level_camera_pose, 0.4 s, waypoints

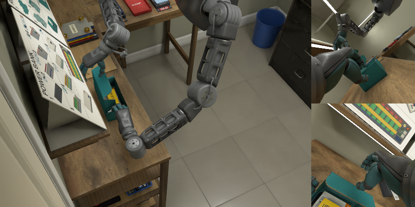R -265 1091 972, -16 99 -7, -90 -17 -40, 52, tips 15 13 124, 24 80 125, 6 81 125, -10 40 66. L -155 1245 884, -39 64 66, 16 75 -64, 27, tips 15 -26 124, 21 -68 125, 4 -68 125, -13 -69 122. Base. Camera 2110, 0 80 60, 100 0 0
R434773493484599493410483460052t500500500i500500500m500500500r500500500 L461811471461564566516575436027t500500500i500500500m500500500r500500500 B500500500

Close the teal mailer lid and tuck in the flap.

R433773492484598493409482462052i500499500 L461812472461564566515575436027
